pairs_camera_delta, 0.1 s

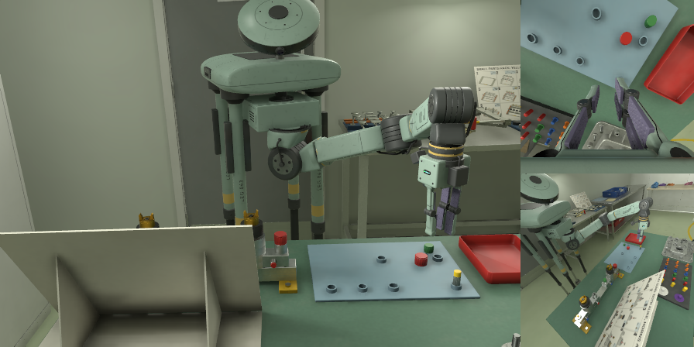R 364 105 955, 3 95 32, 92 -16 37, 25. Base. Camera 1425, -5 -95 -32

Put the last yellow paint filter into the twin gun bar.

position x=+39 y=+31 z=+5 rotation rx=-0.4 ry=-4.8 rz=-2.4 | base forward=+0 left=+0 turn_left=+0.0
